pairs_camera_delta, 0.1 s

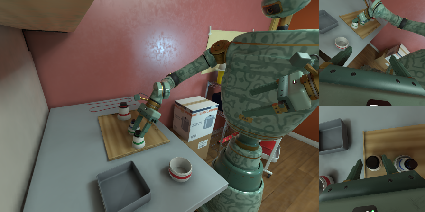R -95 113 641, -49 87 3, -58 -35 74, 57. L 281 -14 434, -58 25 77, 56 -57 60, 110. Base. Camera 449, 3 -91 -41

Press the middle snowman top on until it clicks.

R: position x=-1 y=+0 z=+0 rotation rx=+0.0 ry=-0.2 rz=-0.2 | L: position x=+0 y=+0 z=+0
